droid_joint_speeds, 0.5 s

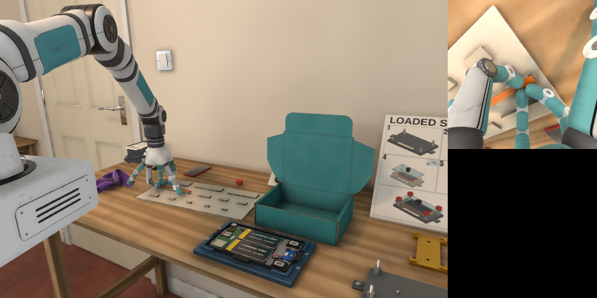R joints -10 67 66 0 47 19, 714 120 15, 0 0 -100, 99 -16 0, 8, tips 0 -12 133, 109 -36 132, 7 10 133, -7 10 133, -107 -35 134. Torso joints 742. Base. Camera -210 -449 442, 91 32 -27, 32 -95 -4

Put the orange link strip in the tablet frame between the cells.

[0.05, -0.31, 0.37, 0.00, -0.15, -0.03, 0.96, 0.000, 0.000, 0.000, -0.006, 0.001, 0.005, 0.000, 0.000, 0.000, 0.000, 0.000, 0.000, 0.000, 0.000, 0.000, 0.000, 0.000, 0.000, 0.000]
